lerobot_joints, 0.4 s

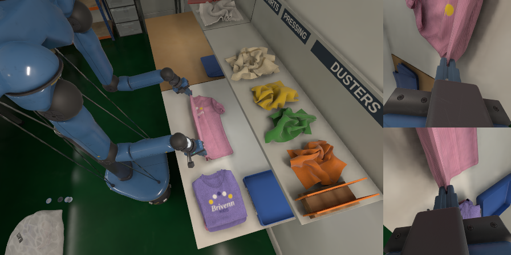R joints 5 -9 110 3 -70 -94, 495 -241 93, 53 0 -85, 85 -2 53, 4. L joints -6 -7 109 -4 -69 -84, 506 184 93, 54 1 -84, -84 1 -53, 4. Torso joints 756. Base. Camera 380 -609 1002, 8 51 -86, 98 -21 -3
{"right_j1.pos": 4.9, "right_j2.pos": -9.0, "right_j3.pos": 110.5, "right_j4.pos": 2.8, "right_j5.pos": -69.6, "right_j6.pos": -94.2, "right_grip.pos": 4, "left_j1.pos": -6.2, "left_j2.pos": -7.4, "left_j3.pos": 108.9, "left_j4.pos": -4.0, "left_j5.pos": -69.3, "left_j6.pos": -83.9, "left_grip.pos": 4, "t1.pos": 755.8, "forward.pos": 0.0, "left.pos": 0.0, "turn_left.pos": 0.0}

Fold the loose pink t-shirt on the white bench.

{"right_j1.pos": 5.5, "right_j2.pos": -14.1, "right_j3.pos": 109.5, "right_j4.pos": 3.6, "right_j5.pos": -61.9, "right_j6.pos": -95.3, "right_grip.pos": 0, "left_j1.pos": -7.1, "left_j2.pos": -12.4, "left_j3.pos": 108.1, "left_j4.pos": -5.0, "left_j5.pos": -62.1, "left_j6.pos": -82.3, "left_grip.pos": 0, "t1.pos": 755.8, "forward.pos": 0.1, "left.pos": -0.1, "turn_left.pos": 0.0}
